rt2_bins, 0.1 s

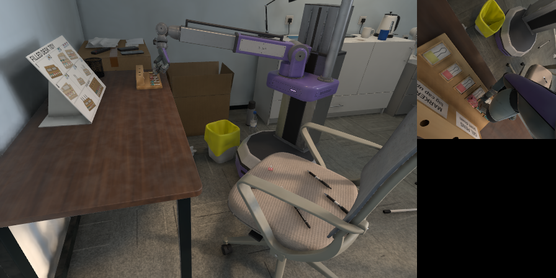R 746 -398 808, 77 11 -63, -63 33 -70, 0, tips 22 45 120, 22 57 122, 6 36 87, -9 31 78, -19 33 70. Base. Camera 1313 907 1229, -50 -69 -52, -82 58 3

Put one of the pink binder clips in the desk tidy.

0 128 127 126 135 128 129 255 128 128 128 128 128 128 128 128 128 128 128 128 128 128 128 128 128 128
